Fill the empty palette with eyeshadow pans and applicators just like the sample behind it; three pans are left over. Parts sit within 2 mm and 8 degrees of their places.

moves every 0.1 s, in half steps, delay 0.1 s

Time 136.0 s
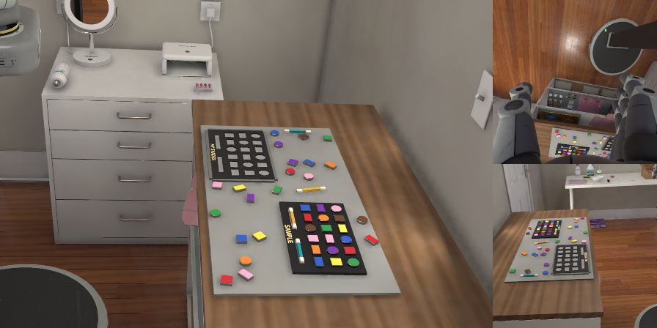C531 R387658490500600500475500597152t500408676i530590678m500590678r470590678e391526567

hold
Ri500503499r500503499
Ri500513494r500513494
Ri500520490r500520490
Ri500528483r500528483
Ri500522485r500522485
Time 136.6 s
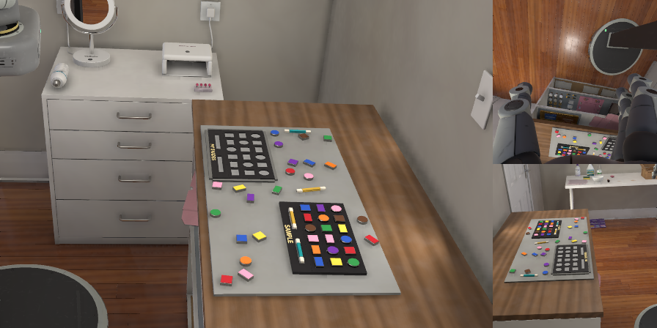C531 R387658490500600500475500597152t500408676i530605671m500590678r470605671e391526567

Ri500512490r500512490
Ri500506494r500506494
Ri500504496r500504496
Rt500501500i500505495m500499500r500505495
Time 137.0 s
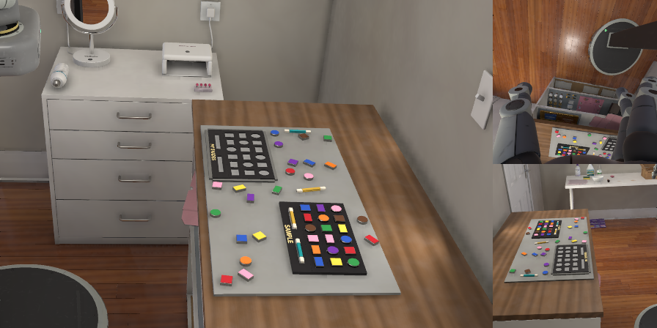C531 R387658490500600500475500597152t500407676i530619662m500590678r470619662e391526567

R511502505500492500500t500509500m500491500
R530506512500478500500t500512500m500488500
R556510522500460500500t500511500m500489500
R576514533500444500500t500509499m500490499
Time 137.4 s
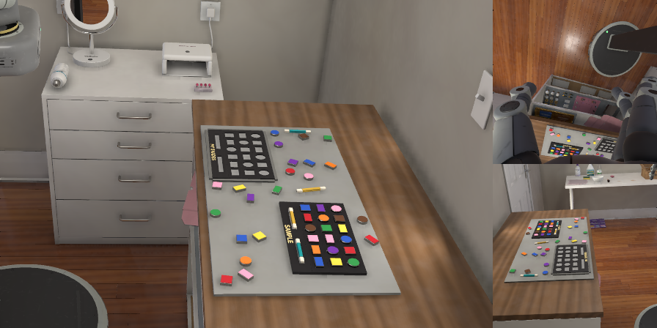C531 R393659493500600500459500591137t500418676i530619662m500578679r470619662e392526568

R583516540501436501500t500508499m500489499
R585516544501434501500t500507500m500489500
R584516548500434500500t500506500m500488500
R579514553500436500500t500507500m500488500
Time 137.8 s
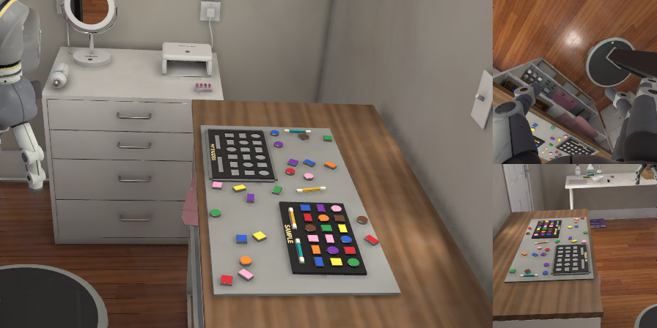C531 R412663502499600500420499560116t500426676i530619662m500565678r470619662e395526572

R575514557500436500500t500508500m500488500e505496513
R573516557501436499500t500508500m500488500e505498510
R568516559503436500500t500509500m500488499e509500511
R567516563501434501500t500509500m500488494
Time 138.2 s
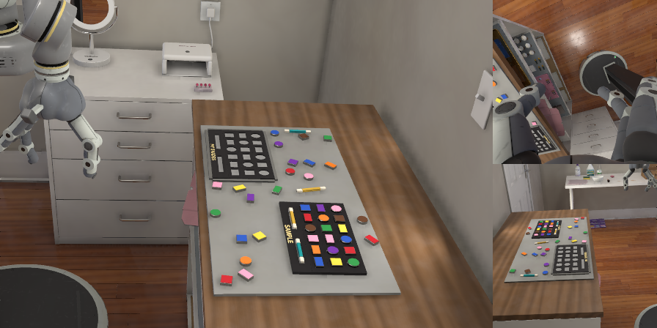C531 R427666515498600500401498515093t500435676i530619662m500550678r470619662e397525575

R563516567500434500500t500509500m500488488
R559516569500436500500t500510500m500487484
R555516570500436500500t500510500m500489488
R553516572500436500500t500510499m500490493
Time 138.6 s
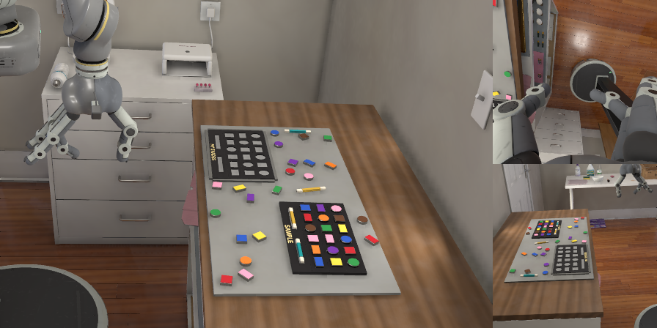C531 R441670530498600499407497464065t500445676i530619662m500534662r470619662e400525579

R550516575500436500500t500511493m500491498
R543516576500434500500t500512487m500494499
R539516578500434500500t500512484
R536516578500436500500t500512487m500499500e509502508
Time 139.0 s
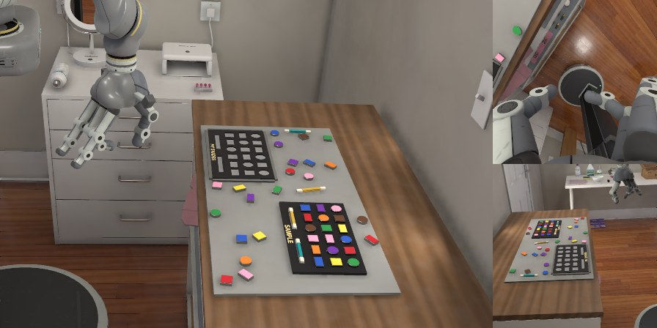C531 R451674547498600497436497424042t500460665i530619662m500526660r470619662e403525583

R532516580500436500500t500509492
R529516580501436499500t500507497
R527516583501434499500t500505500
R521516583500434500500t500494504m500498499
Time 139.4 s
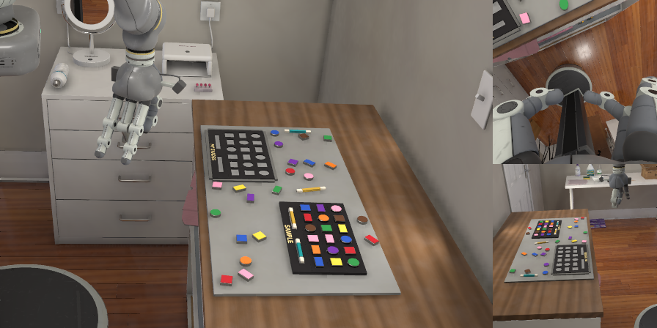C531 R457677565500600496481496402032t500470657i530619662m500525660r470619662e406526586

R517516582500436500500t500503501i500505496m500499500r500505496
R513516583500436500500
R508516582500436500500m500501501
R505516582500436500500i500504496r500504496
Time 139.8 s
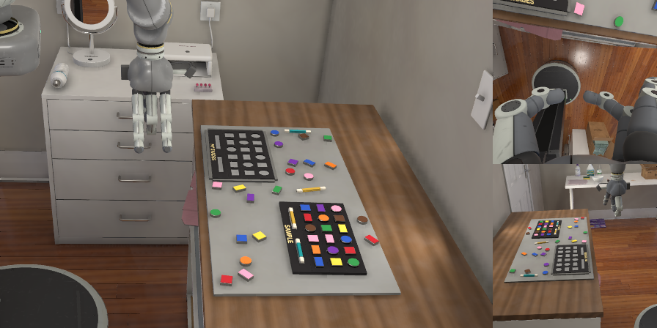C531 R460681583501600496530496405030t500471658i530622659m500525660r470622659e409527590

R501516581500436500500
R498516581500436500500
R495516581501434499500i500504496r500504496e513506512
R491516580501434499500e513506512
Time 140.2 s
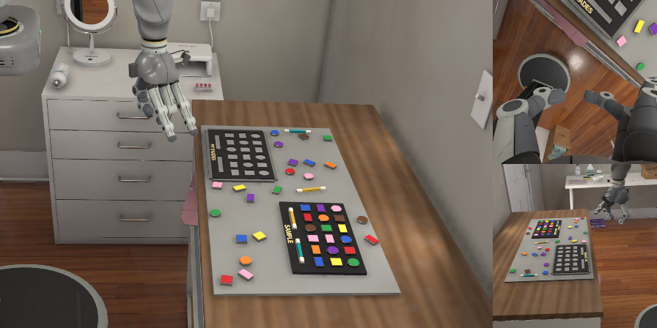C531 R460685601503600496573495432029t500473658i530621660m500525660r470621660e412528595

R485516577500436500500e513506518
R483516577500436500500
R481516576500436500500
R477516574501436499500
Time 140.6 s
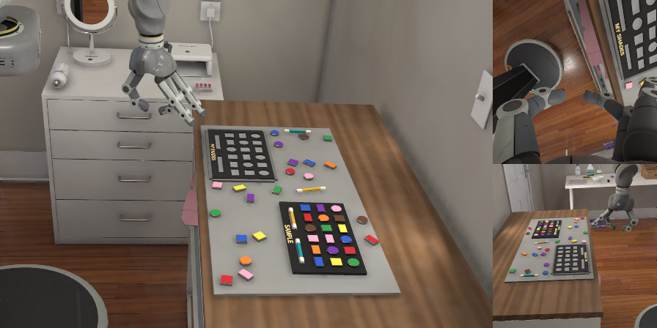C531 R457688616505600498595495469029t500473658i530622660m500525660r470622660e415529599

R473516570501436499500
R470516570500434500500
R471514563500440500500
R475512553501450499500
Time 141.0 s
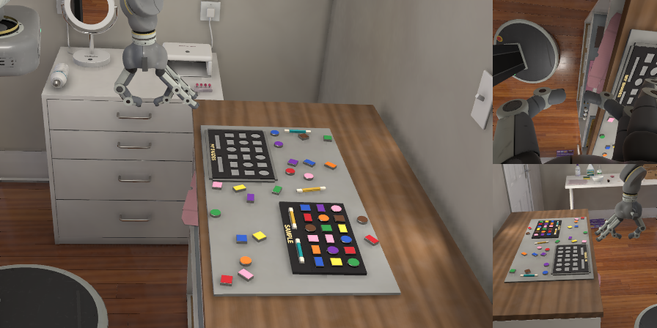C531 R450692633506600501597494524029t500473658i530622660m500525660r470622660e418531608

R479510537503462500500
R484506523501474501500
R492504512500488500500
R497502506500496500500
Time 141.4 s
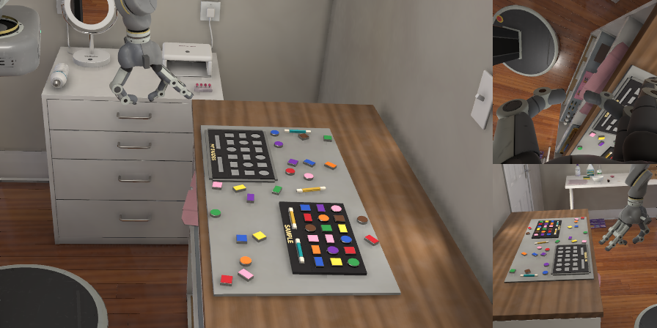C531 R446693639506600502590494544029t500473658i530622660m500525660r470622660e419532611

hold
hold
hold
B504500497
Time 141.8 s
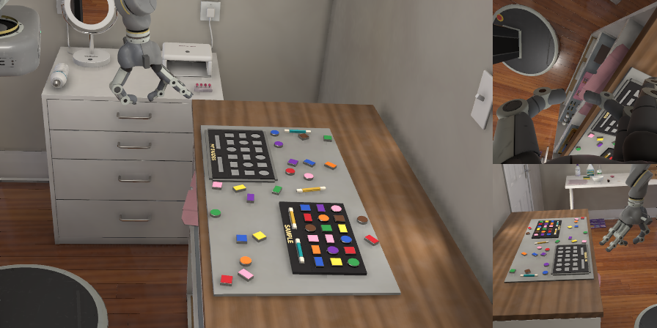C531 R446693640506600502590494544029t500473658i530622660m500525660r470622660e419532611

B514500489
B527499477
R507502498 B539499466
R506502497 B549498460
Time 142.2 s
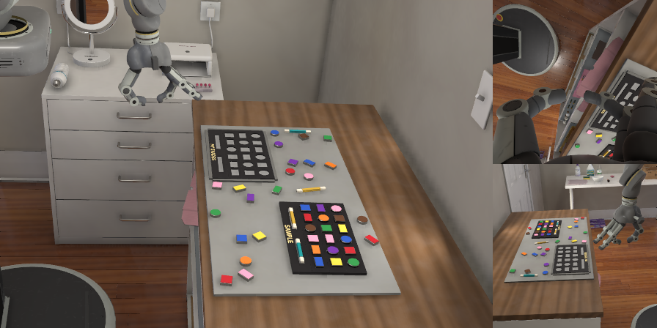C531 R459693636506600502592494538029t500473658i530622660m500525660r470622660e430532609

B556498454
B560497450
B561497449
B560497451
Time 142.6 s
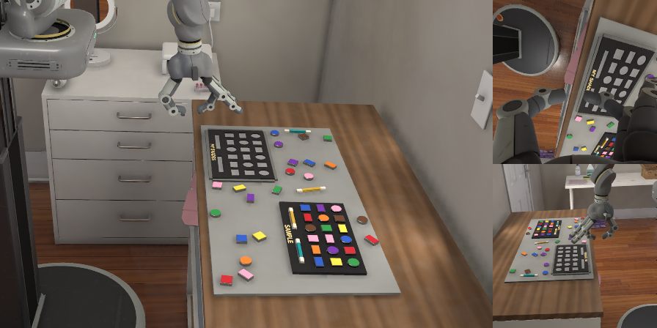C531 R488693623506600501597494524029t500473658i530622660m500525660r470622660e455532601

B554498456
B546498462
B536499470
B523499481
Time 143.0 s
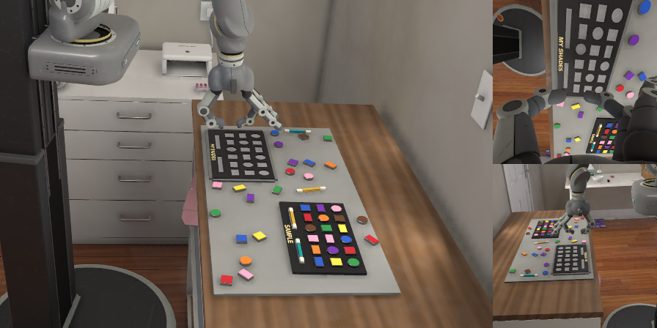C531 R510693610506600501599494512029t500473658i530622660m500525660r470622660e475532592

B510500492
R494498503
hold
hold
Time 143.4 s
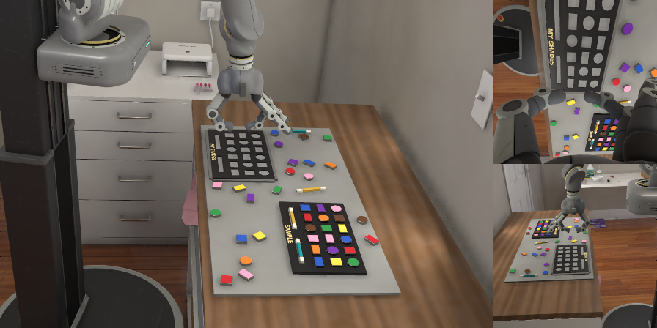C531 R512693609506600501599494511029t500473658i530622660m500525660r470622660e477532591

hold
hold
hold
hold
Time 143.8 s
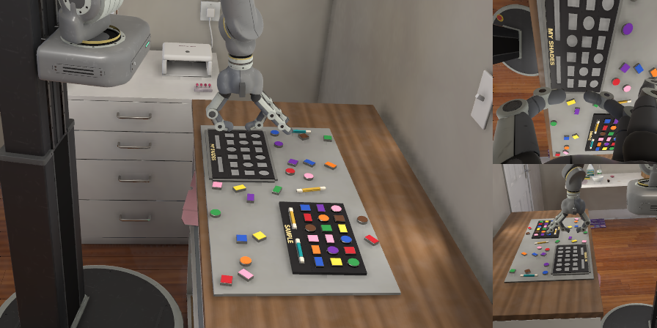C531 R512693609506600500599494511029t500473658i530622660m500525660r470622660e477532591

hold
R497508480
R490516458
R487526433
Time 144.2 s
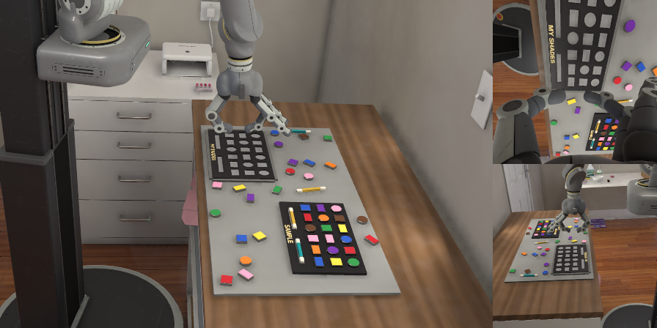C531 R511695605506600500599494511029t500473658i530622660m500525660r470622660e478533589

R485532414
R482534409
R483534407
R482534409
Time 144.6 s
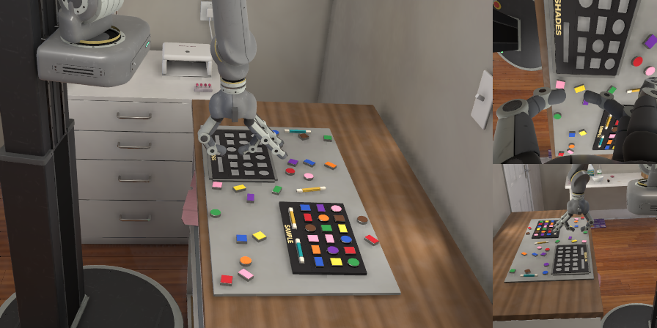C531 R508701588506600501599494511029t500473658i530622660m500525660r470622660e480536583

R482534409
R481534406
R482534409
R485530420
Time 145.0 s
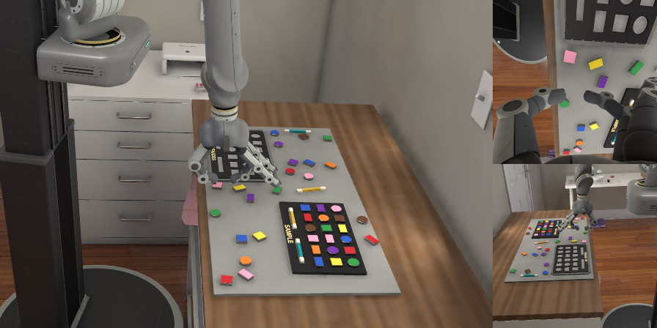C531 R504709567506600501599494511029t500473658i530622660m500525660r470622660e481542570

R488524434
R491516454
R493508472500502500500
R498502487
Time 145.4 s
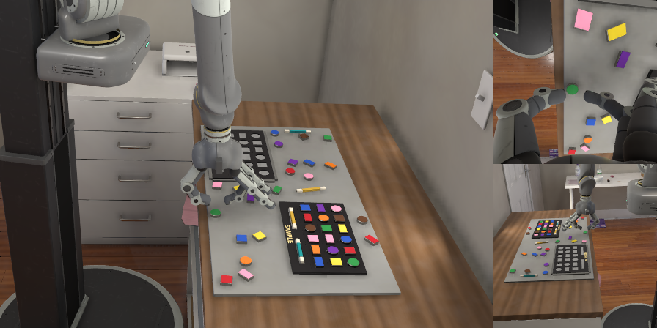C531 R502714555506600501599494511029t500473658i530622660m500525660r470622660e479548557

hold
R500500500
hold
R500502500
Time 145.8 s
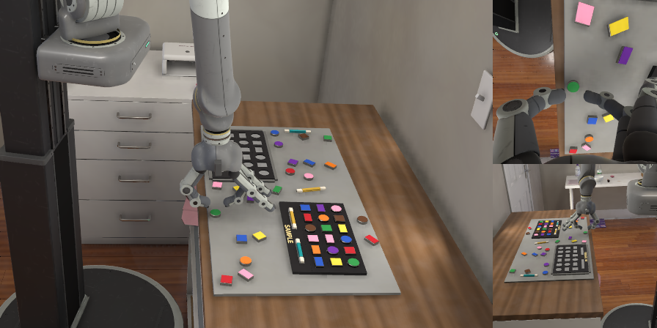C531 R502714554506600501599494510029t500473658i530622660m500525660r470622660e477549555

R500512500
R501524501
R501524501
R501516501t500504500i500503497m500495500r500503497
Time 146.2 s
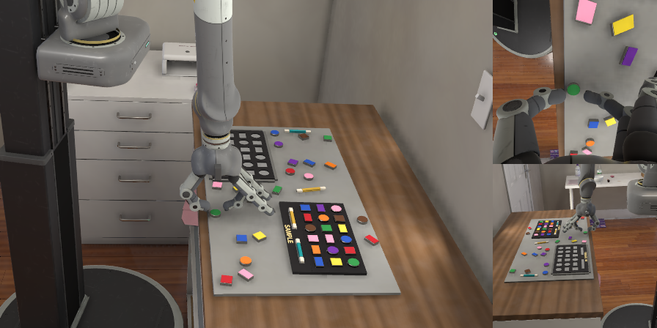C531 R502719554506600501599494510029t500473658i530622660m500525660r470622660e483552557

R500508500t500505500
R500504500m500494500
Rt500504500m500494500
R500500500t500503500m500495500
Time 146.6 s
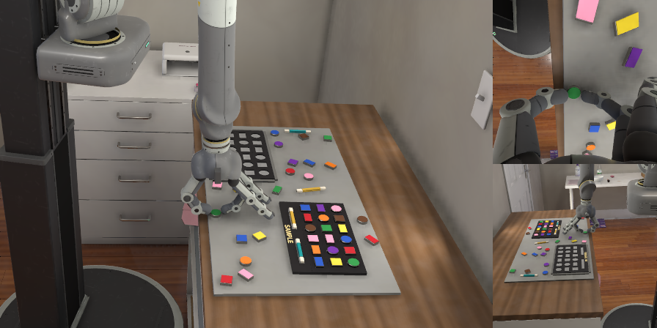C531 R502720554506600501599494510019t500477658i530621660m500519660r470621660e485553559

Rt500503500m500494500
Rt500500499m500498498r500503497
Rt500501498i500500499m500496497r500500499
R500500500i500498502r500498501
R500496500t500503498i500497502m500495498r500498502
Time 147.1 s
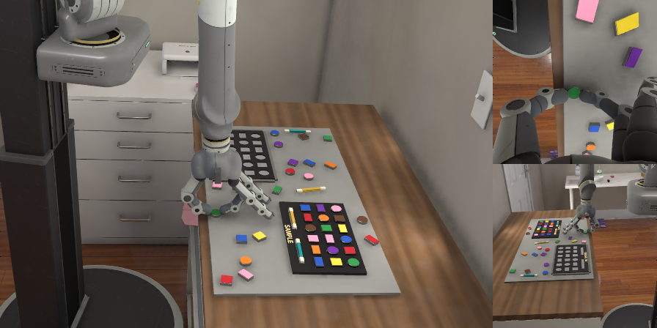C531 R502720554506600501599494510017t500477658i530619662m500517660r470618662e485553559

R500488500i500499501r500499500
R500482503
R509478517i500501499r500501499
R522478535
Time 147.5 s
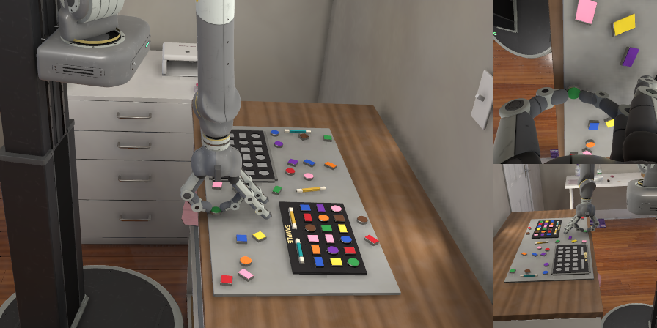C531 R502717554506600501599494510017t500477658i530616665m500517660r470612668e482550558

R536482558
R546488574i500498502r500504497
R549496582i500496503e536498558
R549498582e534502557
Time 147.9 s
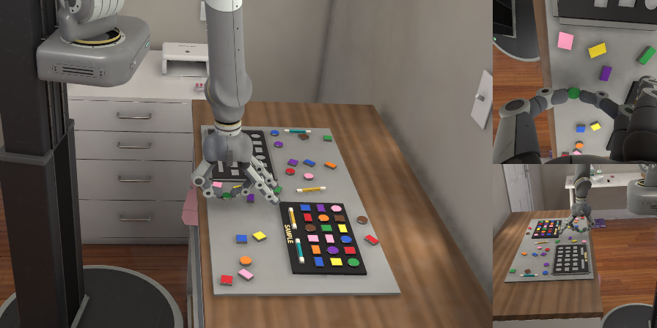C531 R510713568506600501599494510017t500477658i530615665m500517660r470612668e487548569

R548500581i500499500e531504551
R551500580e528506546
R551500580i500499500e527508544
R549500579i500496503e524510542
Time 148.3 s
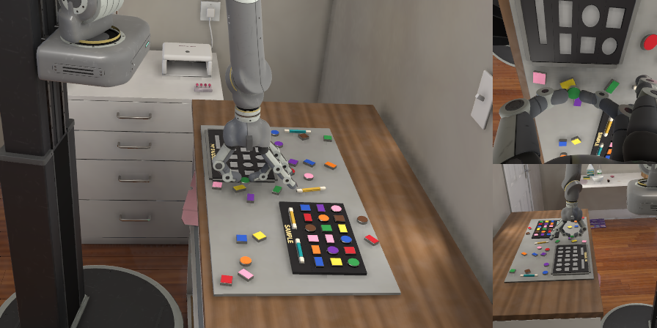C531 R521714586506600501599494510017t500477658i530612667m500517660r470613667e493549580

R542504569e522514537
R536510555e524516533
R525514540e522518526
R515516525i500500499e516516521
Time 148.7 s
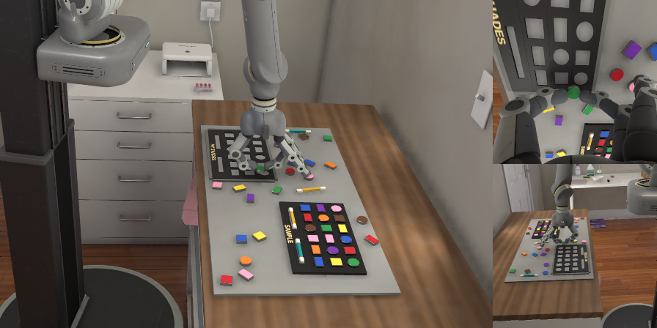C531 R530715600506600501599494510017t500477658i530608670m500517660r470613667e498553587

R506510511e509510511
R503504503e503502503
hold
hold
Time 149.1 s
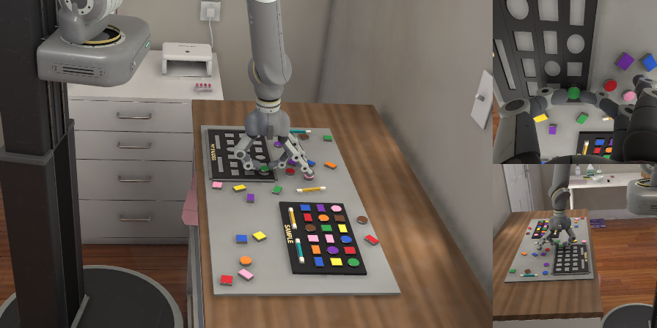C531 R531717602506600501599494510017t500477658i530608669m500517660r470613667e499554588

R500502500
R500508500
R500510500
R500508500
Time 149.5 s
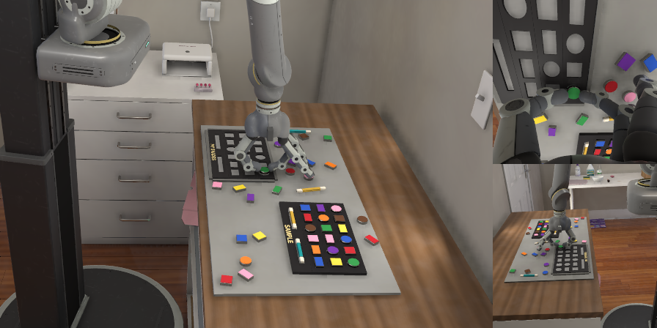C531 R531718602506600501599494510017t500477658i530608669m500517660r470613667e500555589

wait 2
R500500500
hold
Rt500503499i500499501m500496499r500502499
Rt500501500i500500501m500499500r500501499
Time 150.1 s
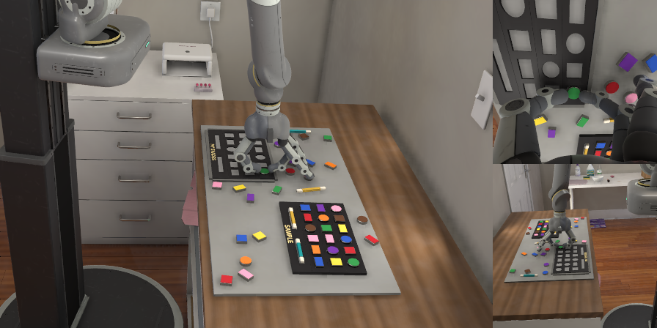C531 R531719602506600501599494510017t500477658i530608669m500517661r470613667e501555589

R500502500t500499500i500500499m500501500r500499500
R500500500t500497500i500500499m500502500r500499500
R500494500t500496500i500500499m500504500
R500486500t500497500i500503499m500505500r500502499
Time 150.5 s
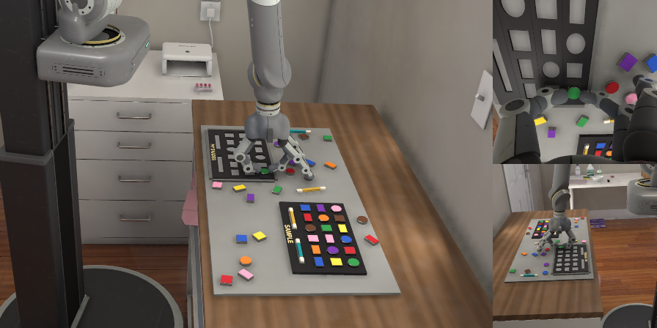C531 R531719602506600501599494510019t500476658i530608668m500518661r470612667e500555589

R498480496t500499500i500509495r500507495
R498476479500508500500t500499500i500512492m500504500r500509493
R497476456500518500500i500511492r500508493
R495484432499528499500i500508494m500502499r500506495
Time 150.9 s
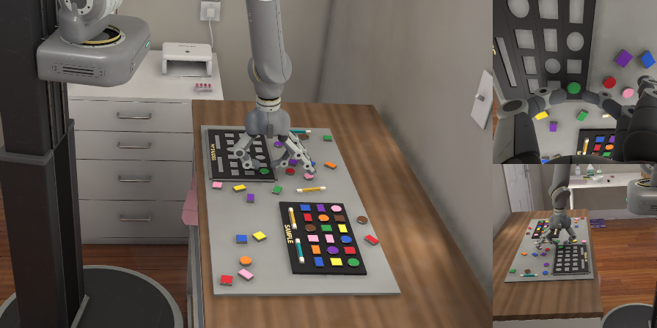C531 R531715601506600501600494508026t500474658i530616664m500523661r470618663e498552587

R494492412499536499500r500504497
R494496407500540500500i500502498
R493498403501542499500r500501499
R493500403500542497500e477504446
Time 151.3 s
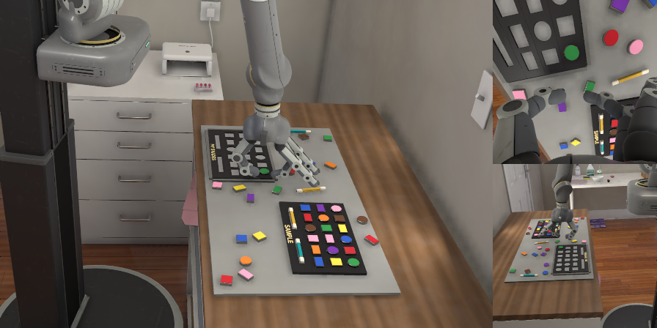C531 R530712581507600498597493478028t500473658i530623659m500525660r470624657e492550574

R493500405499540499500i500503497
R493500405499540499500r500502498
R494500404499540499500r500503497
R494500404499540499500
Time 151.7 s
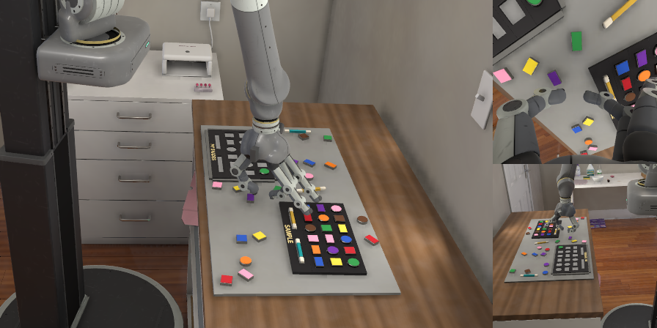C531 R529713559507600496586492449029t500473658i530622659m500525660r470622659e487552563

R494500407499538499500
R495504418499534499500
R495510432499528499500
R497510453499520499500
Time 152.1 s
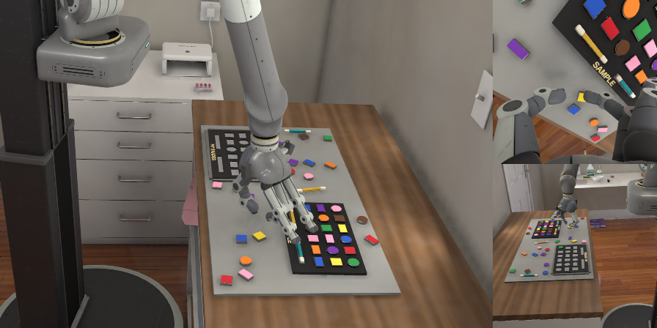C531 R527713540506600494568491428029t500473658i530622659m500525660r470622659e483555554

R499506469499512499500
R500502486500506500500
hold
R500500500
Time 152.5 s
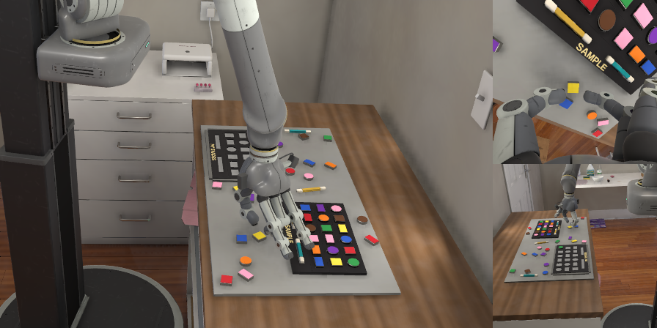C531 R527714534506600493562491422029t500473658i530622659m500525660r470622659e483556552

hold
R499502501
R500512500500504500500
R500524500500506500500
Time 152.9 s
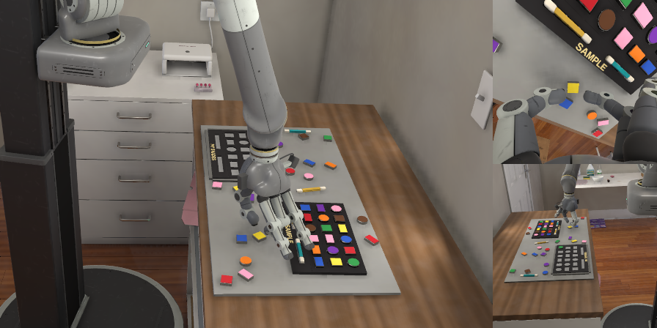C531 R527715534506600493562491422029t500473658i530622659m500525660r470622659e483557552

R500524500
R499518501t500504500i500503498m500496500r500502498
R500508500t500505500m500495500
Rt500505500
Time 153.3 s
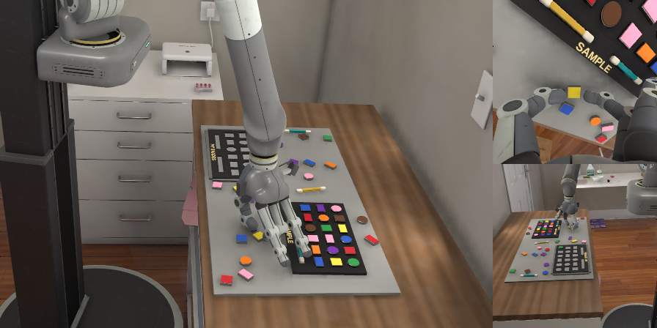C531 R527720534506600493560491420026t500474658i530623658m500523660r470622660e486560552

R500502500t500504500m500495500r500503497
Rt500503500m500495500
R500500500t500503499m500495500
Rt500499499m500499499
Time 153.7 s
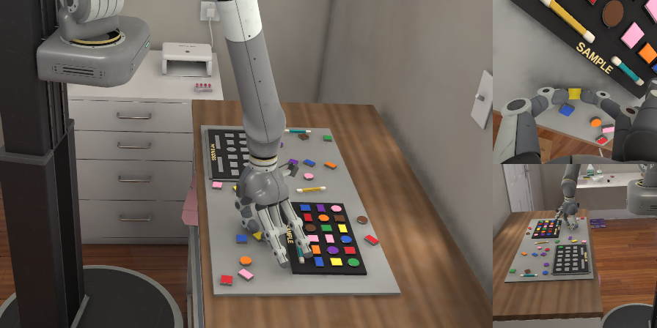C531 R527720534506600493560491421017t500478659i530624657m500518661r470621661e486560552

Rt500501498i500496503m500497498r500502498
R500498500i500493506r500499501
R500496500t500502499i500493506m500496499r500497502
R500488500i500493505r500497502
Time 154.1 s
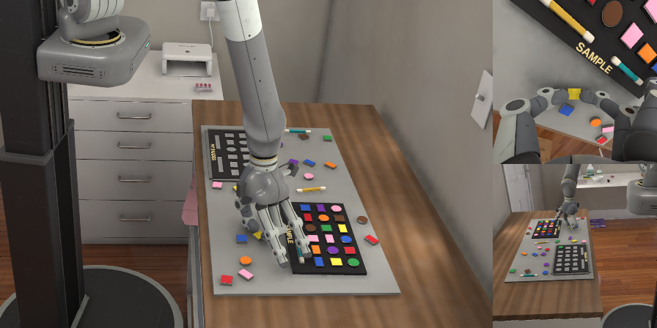C531 R527720534506600493560491421017t500478658i530620661m500518660r470619662e486560552

R500480503i500492506e490484502
R498478520500492500500i500492505m500496498r500495504e490478510
R496478543500480500500i500494504r500494504e496476521
R495484569499470501500e505474535
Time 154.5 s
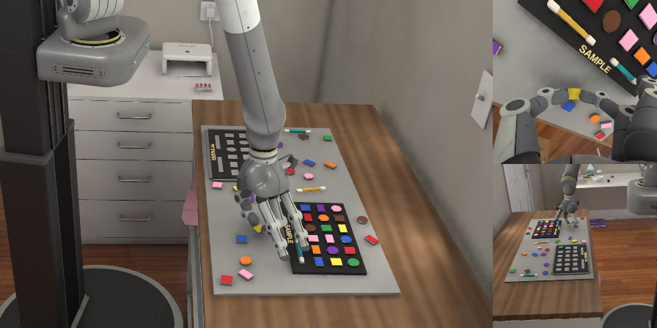C531 R527715539506600493565491425016t500478658i530610668m500517660r470613666e484556555

R494488588499462501500
R493494595500458500500i500499501r500497502
R493498595500460500500
R492500594500460500500
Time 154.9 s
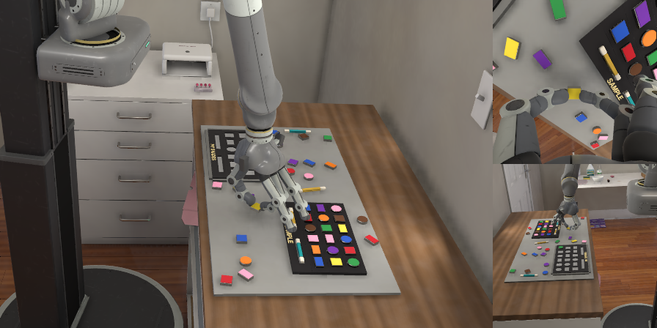C531 R525713556508600494583490445016t500478658i530609669m500517660r470609669e487552563

R492502594501458501500
R492500594501458501500
R493500595500460500500
R493500595500460500500
